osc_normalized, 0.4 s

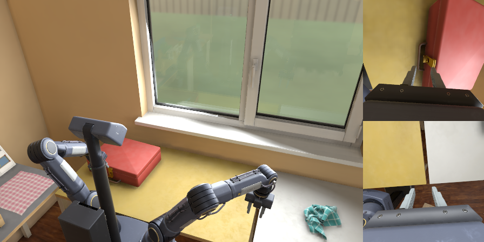R 278 -541 203, 0 10 -100, 1 -100 -10, 44. L 349 325 121, 38 -1 -92, 92 -3 38, 38. Base. Camera -674 -630 1245, 78 35 -52, 39 -92 -3

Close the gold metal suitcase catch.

[0.003, -0.003, -0.003, 0.000, 0.000, 0.000, -0.40, -0.045, -0.053, 0.209, 0.017, 0.185, 0.000, -0.34, 0.000, 0.000, 0.000]
